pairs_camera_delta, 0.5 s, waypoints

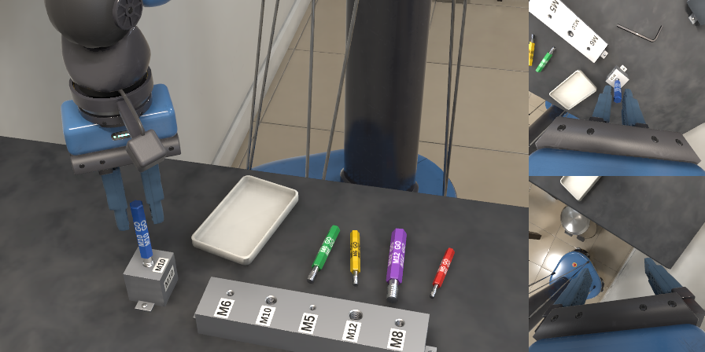R -195 -231 956, 9 91 41, -90 25 -36, 94. L -122 32 762, 5 77 64, -97 20 -16, 22. Camera 1470, -5 -77 -64

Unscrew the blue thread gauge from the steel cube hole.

R: position x=+0 y=+0 z=+0 | L: grip=-22
